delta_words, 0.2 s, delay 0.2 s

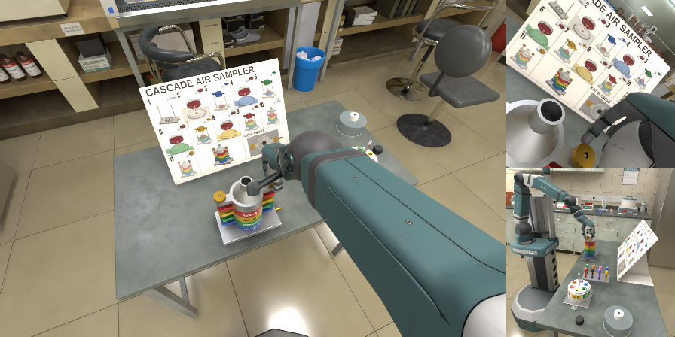R 44 447 315, 0 100 0, -22 0 98, 17, tips 10 25 125, 20 68 125, 7 44 70. Base. Head 70 52. Camera 1422, 0 79 62, 100 0 0

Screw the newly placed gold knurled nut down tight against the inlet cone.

R right 0 tipaway 0 close 17t496519499i505482497m500500499 B500500500
